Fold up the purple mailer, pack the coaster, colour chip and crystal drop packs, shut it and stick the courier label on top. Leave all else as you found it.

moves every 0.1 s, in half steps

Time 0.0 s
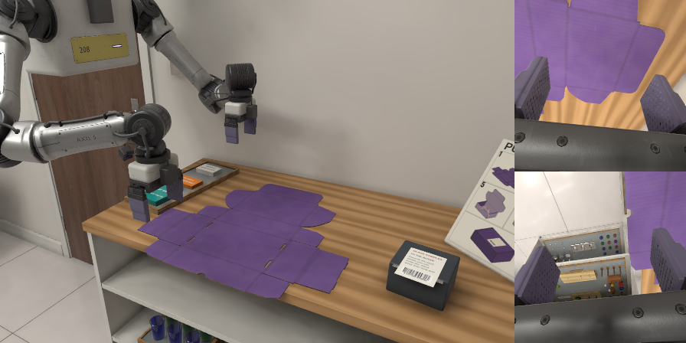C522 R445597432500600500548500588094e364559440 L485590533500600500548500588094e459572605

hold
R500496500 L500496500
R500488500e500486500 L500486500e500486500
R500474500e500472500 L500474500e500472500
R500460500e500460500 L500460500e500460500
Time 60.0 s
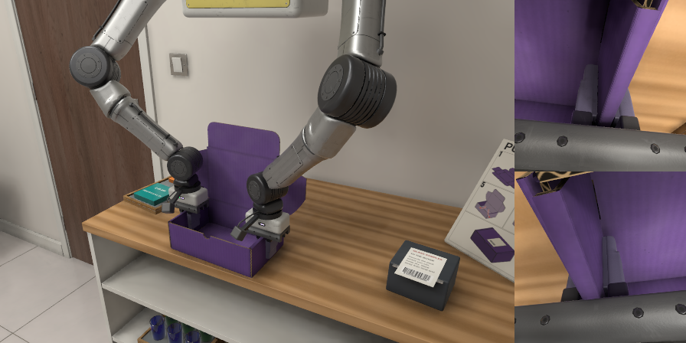C522 R503639452500600501414500551009e539531411 L451636482500600500414500551009e395534503

L504504499500500502495
L504504497500500500495
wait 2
L504512499
L504520499
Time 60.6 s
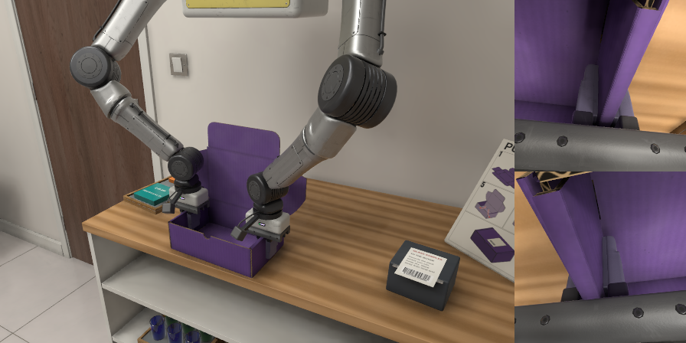C522 R503639452500600501414500551009e539531411 L451636482500600500414500551009e395534502

L504526499
L504530499
L504532499
hold
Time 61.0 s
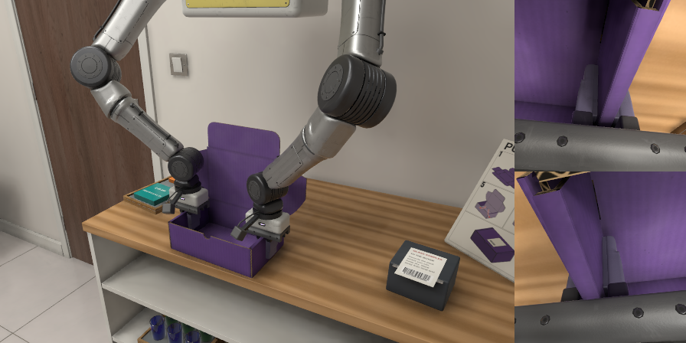C522 R503639452500600500414500551009e539531411 L451637482500600501414499551009e396534502

hold
L504530499500500500510
L504530499500500500504
hold
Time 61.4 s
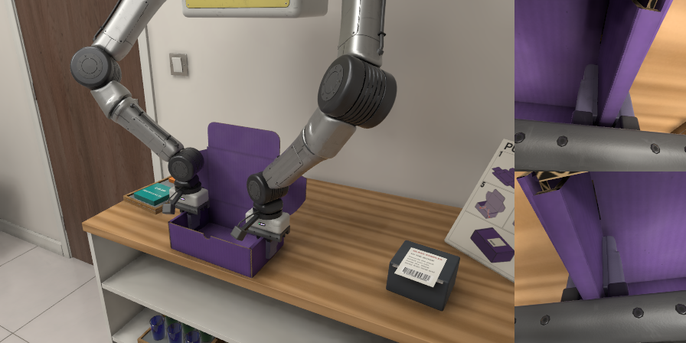C522 R503639452500600500414500551009e539531411 L451638482499600501414499551013e396535502

L504526499
L502522502
L502524502500500500500
L502526502
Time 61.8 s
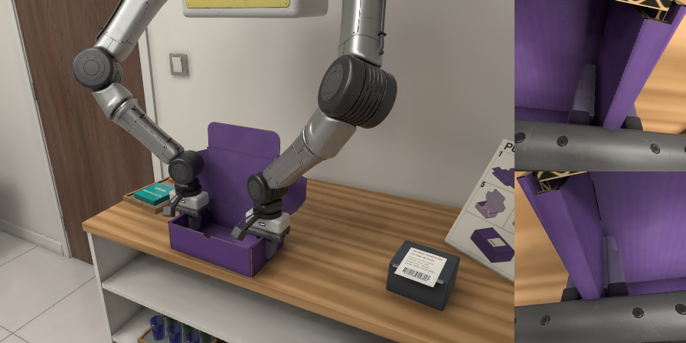C522 R503639452500600500414500551009e539531411 L451639482500600500414500551013e397535502

L502528502
hold
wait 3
R500504502 L499514504500500500507
R499502504 L497502504500500500515
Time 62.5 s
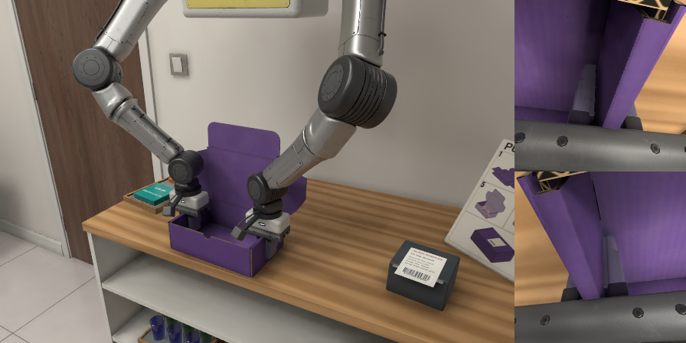C522 R503639452500600500414500551009e539531411 L451639482501600499414501551013e396535502

L497500504
L497502504502500502500
hold
L498502502
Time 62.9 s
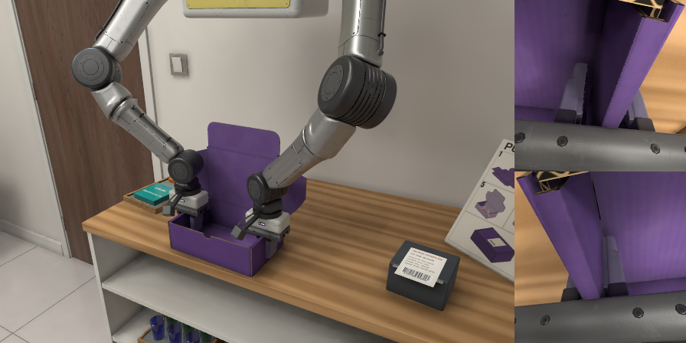C522 R503639452500600500414500551009e538531411 L451638482500600500414500551028e396535502

hold
R500502502 L501496504
R508502515 L508464515
R516502532 L518428530e464478521
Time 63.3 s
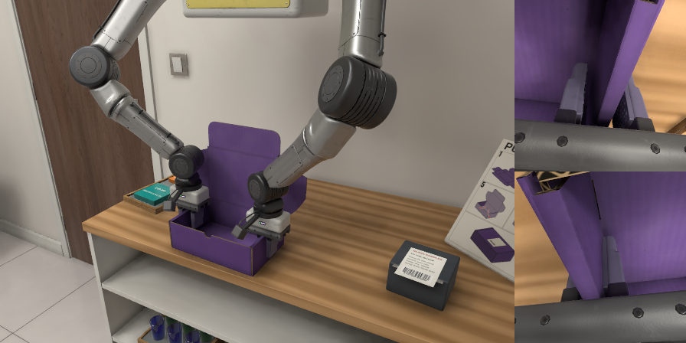C522 R504639454500600500414500551009e539532411 L452633484500600500414500551028e395534502

R527502553 L527406551e462478529
R535502562 L533408562e468484531
R532502558 L532432556e481494525
R524502543500500500519 L526460541
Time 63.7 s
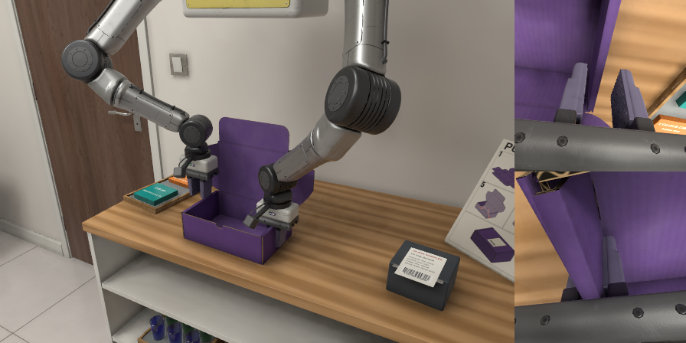C522 R510639465500600500414500551009e542536415 L458617495500600500414500551028e388530508

R513502522 L515484522
R505502507
L500500502
hold
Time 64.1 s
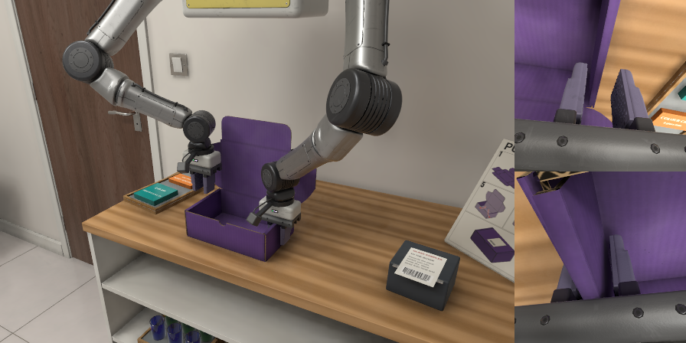C522 R511638467500600500414500550026e543537416 L459616497500600500414500551028e388531509

hold
hold
hold
R500474500 L496492499500500500472
R498442500500500500472e512478472 L490484499
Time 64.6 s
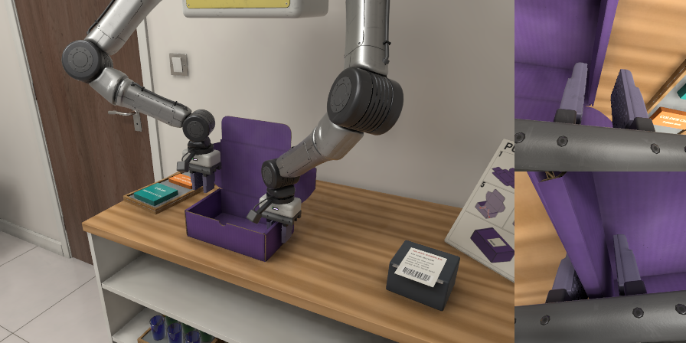C522 R511635467500600500414500551028e543536415 L458615497500600500414500551028e388531509

R498410498e515464460 L474484499
R492398501e509460458 L458492500500498500500
R463408513500496502500 L451498498500494498500
R431432527500490502500 L449500499500490498500
